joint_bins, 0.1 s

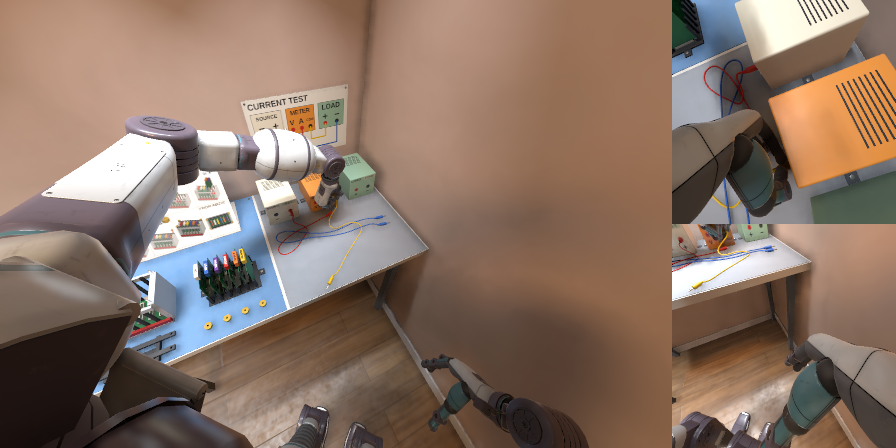R joints -30 13 10 134 40 -81 13, 230 -201 -22, -35 45 -82, 93 4 -37, 119, tips 21 -14 152, 30 130 154, 6 130 154. L joints 85 40 -105 79 -100 64 8, 778 251 49, 56 -33 -76, 60 -47 65, 0, tips 22 -44 133, 28 -68 136, 9 -56 78. Torso joints 569. Base. Head 19 49. Camera 101 25 723, 62 21 -76, 32 -95 0

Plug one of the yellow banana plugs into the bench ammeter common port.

128 128 128 128 128 128 128 255 128 128 128 128 128 128 128 128 128 129 128 124 137 112 127 146 0 128 128 128 128 127 128 128 128 128 128 128 128 128 128 128
